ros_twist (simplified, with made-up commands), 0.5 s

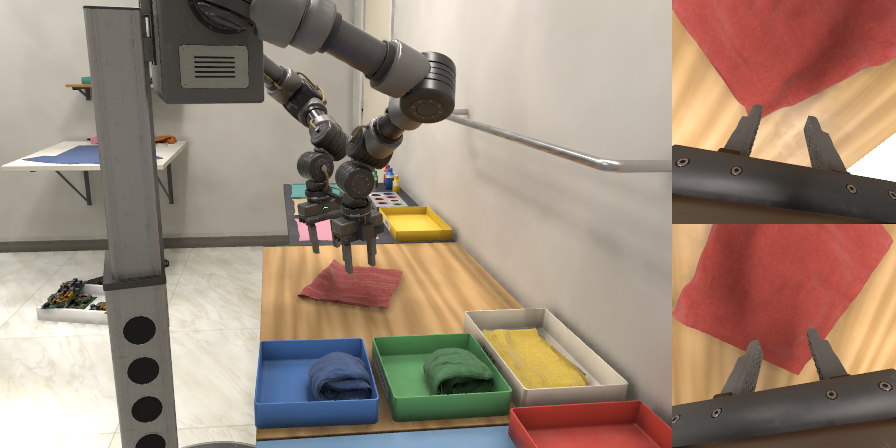R 380 -51 81, 12 7 -99, 98 16 13, 52. L 351 109 80, 13 -4 -99, -98 -17 -12, 49. Base. Camera -106 -1198 537, 33 90 -28, 94 -34 1

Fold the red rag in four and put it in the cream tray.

right_twist: {linear: {x: 0.063, y: 0.015, z: -0.019}, angular: {x: -0.01, y: 0.11, z: 0.57}}
right_gripper: {position: 0.057}
left_twist: {linear: {x: -0.016, y: -0.030, z: -0.020}, angular: {x: -0.05, y: 0.07, z: 0.57}}
left_gripper: {position: 0.054}
cmd_vel: {linear: {x: 0.000, y: 0.000}, angular: {z: 0.000}}
